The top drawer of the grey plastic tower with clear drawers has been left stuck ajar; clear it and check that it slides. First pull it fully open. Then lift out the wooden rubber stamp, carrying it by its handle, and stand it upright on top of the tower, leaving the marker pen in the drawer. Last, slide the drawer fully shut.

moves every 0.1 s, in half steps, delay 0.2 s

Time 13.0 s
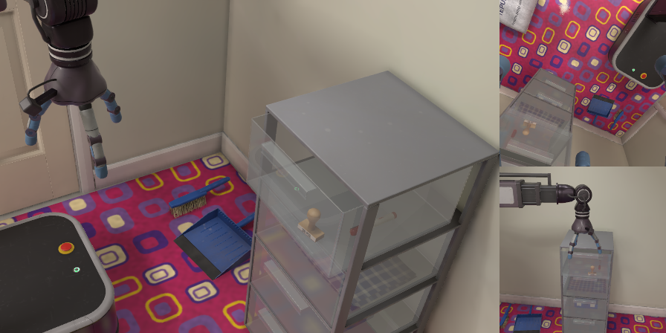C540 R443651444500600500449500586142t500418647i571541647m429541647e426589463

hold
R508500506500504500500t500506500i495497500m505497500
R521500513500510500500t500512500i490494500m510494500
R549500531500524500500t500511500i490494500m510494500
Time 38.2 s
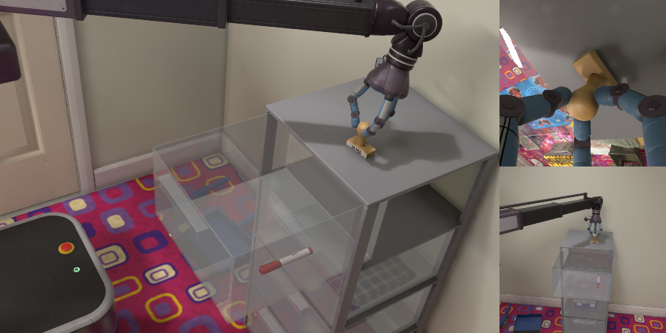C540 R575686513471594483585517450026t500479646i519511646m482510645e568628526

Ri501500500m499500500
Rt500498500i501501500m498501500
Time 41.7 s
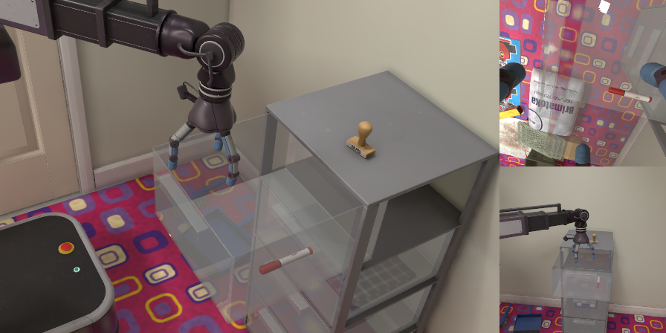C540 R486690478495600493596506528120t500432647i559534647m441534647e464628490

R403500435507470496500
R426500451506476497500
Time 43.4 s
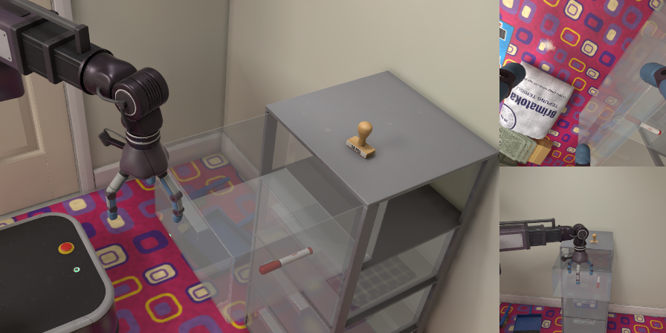C540 R464702463500600500586500551120t500432647i559534647m441534647e444639477

R500536500e500536500
hold
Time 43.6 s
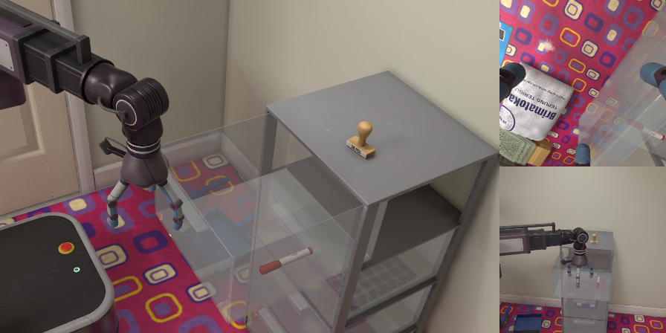C540 R464707463500600500586500551120t500432647i559534647m441534647e444644477

hold
hold
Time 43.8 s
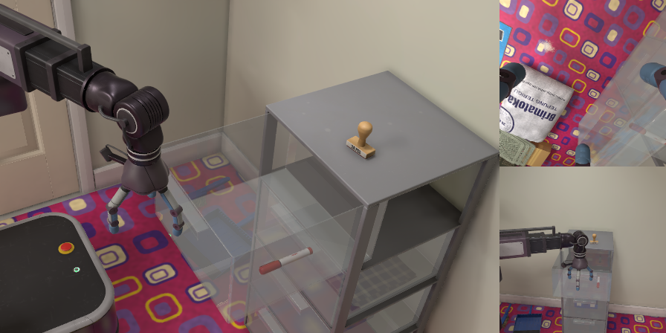C540 R464710463500600500586500551120t500432647i559534647m441534647e444648477

R507500504
R517500509
R535500519
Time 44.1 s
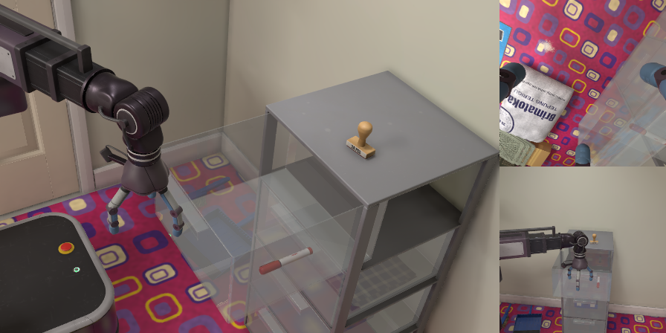C540 R464710463500600500586500551120t500432647i559534647m441534647e444649477

R550500530
R572500542
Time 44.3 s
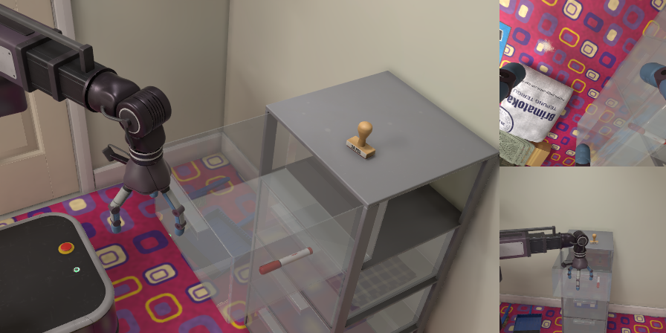C540 R466710464500600500586500551120t500432647i559534647m441534647e446649478

R592500553
R610500564m500501499
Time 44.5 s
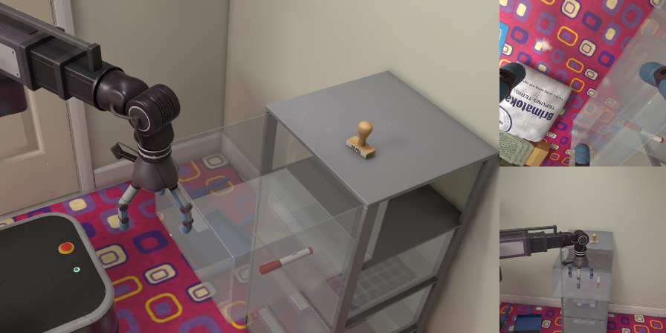C540 R471710467500600500586500551119t500432647i558533647m441533647e450649481

R620500571i500502499m500502499
R625500574
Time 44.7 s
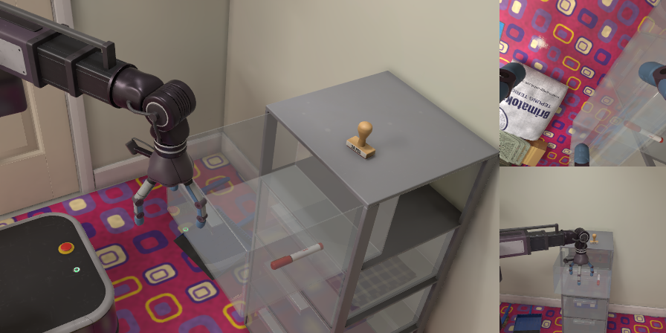C540 R477710470500600500586500551119t500432647i559532647m441533647e454649482

R627500576i501503499
R627500576m500503500
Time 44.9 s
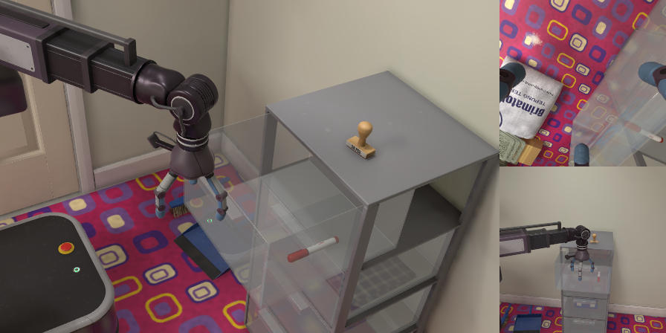C540 R490710478500600500586500551118t500432647i558532647m441532647e467649489

R625500574
R625500574i502504500m500503500
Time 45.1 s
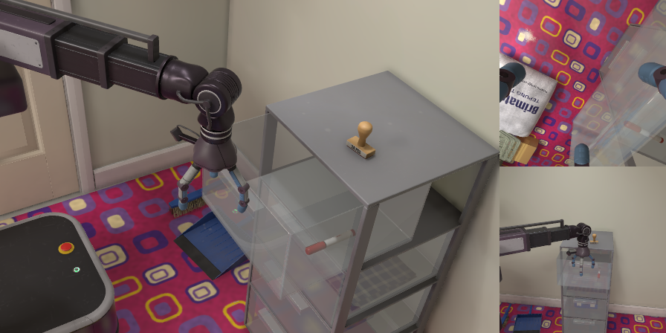C540 R498710483500600500586501551118t500432647i558532647m441533647e472649491

R624500573
R611500565i501503499m500503499
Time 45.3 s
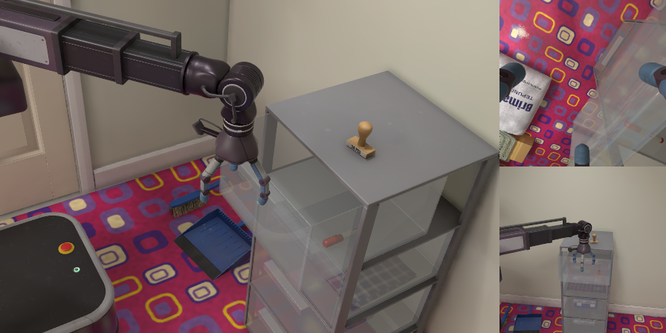C540 R508710489500600500586501551119t500432647i558533647m441533647e482649496

R592500553i501503499
R564500539
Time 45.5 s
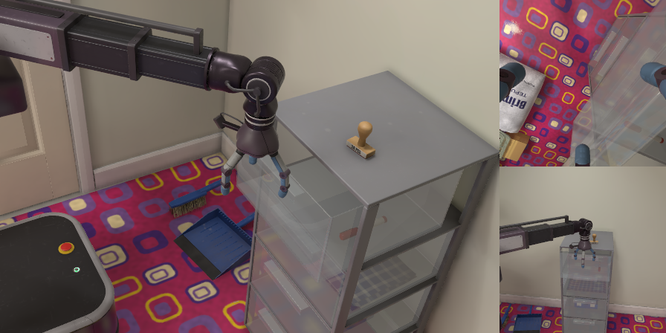C540 R518710495500600500586500551120t500432647i559534647m441534647e492649501

R542500527m500502500
R528500518
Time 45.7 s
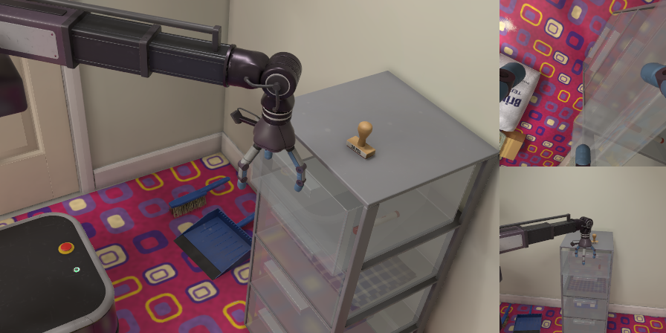C540 R526710499500600500586501551120t500432647i559534646m441534646e501649505

R524500513
R519500512i501502500
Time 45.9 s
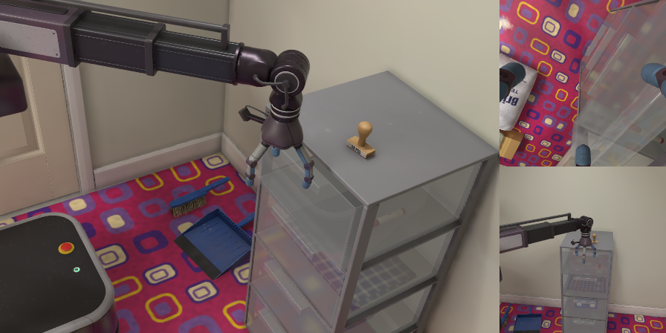C540 R530710502500600500586500551120t500432647i559535646m441535646e506649508

R517500509i501501500
R513500507m500501500
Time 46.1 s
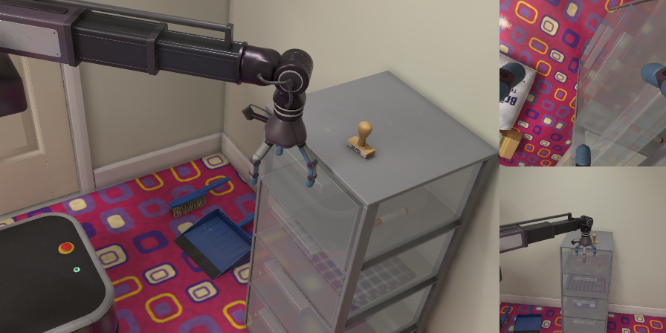C540 R531710503500600500586500551120t500432647i559535646m441535646e507649508

R511500506
R507500504
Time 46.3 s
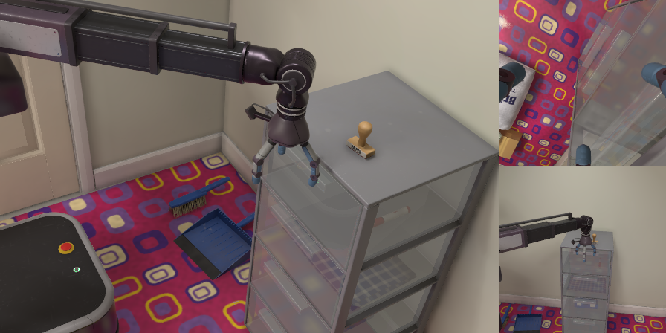C540 R533710503500600500586500551121t500432647i559535647m441535646e508649509

Rm500501500
hold
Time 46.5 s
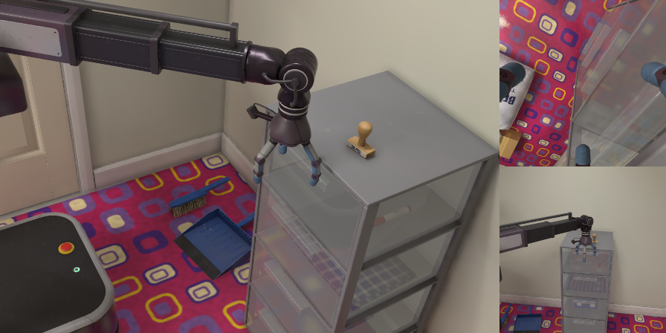C540 R533710504500600500586500551120t500432647i559533647m441533647e509649509

hold
R464500479i500503499
R428500458
R400500441
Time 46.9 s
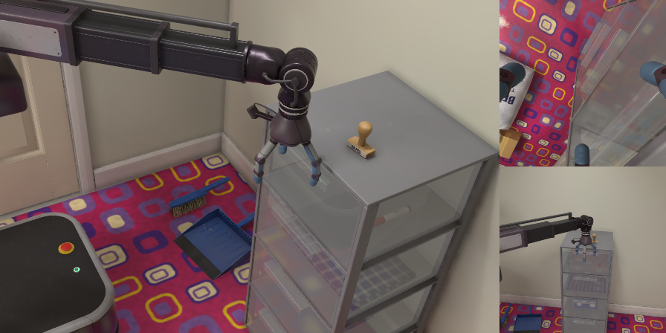C540 R533710504500600500586500551120t500432647i559533647m441533647e509649509

R404500445i500499500m500499500
R437500463
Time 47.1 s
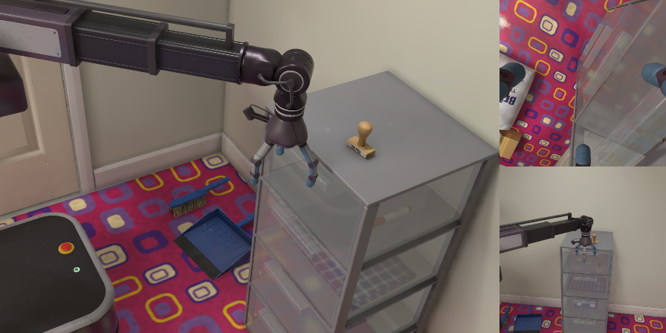C540 R527710500500600500586500551121t500432647i559536646m441535647e500649505

hold
R492500494
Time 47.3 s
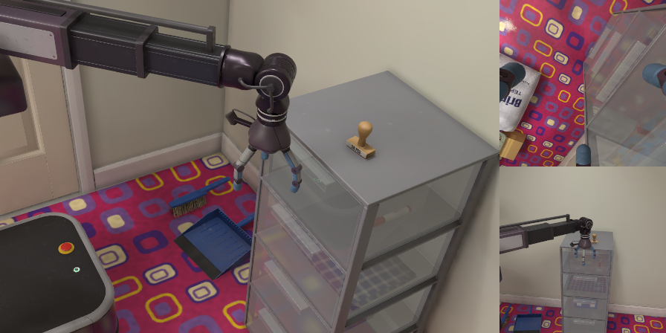C540 R520710496500600500586500551121t500432647i559536646m441535647e496649503

hold
R500500500
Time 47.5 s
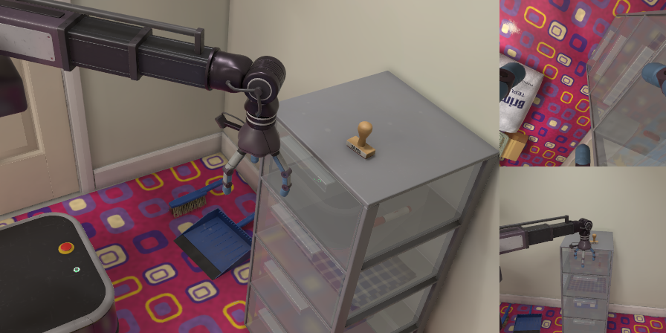C540 R517710494500600500586500551120t500432647i559535646m441534647e493649501

hold
hold
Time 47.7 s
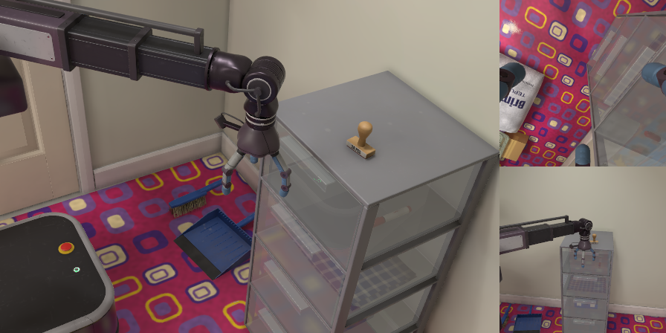C540 R516710494500600500586500551120t500432647i559535646m441534647e492649501

hold
hold
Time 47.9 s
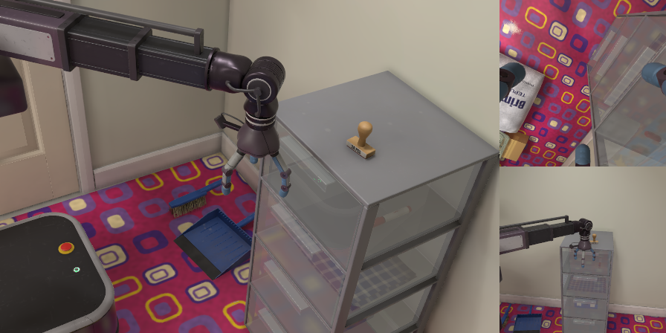C540 R516710494500600500586500551120t500432647i559535646m441534647e493649501

hold
hold
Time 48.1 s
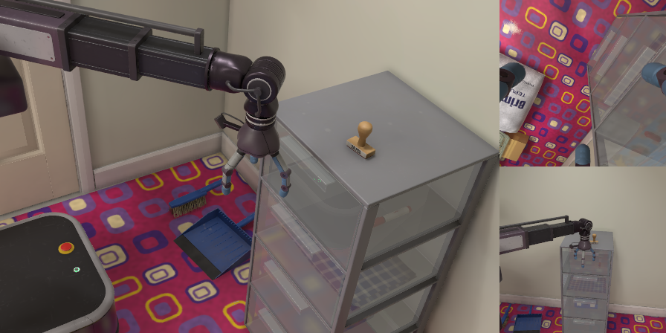C540 R516710494500600500586500551120t500432647i559535646m441534647e493649501

hold
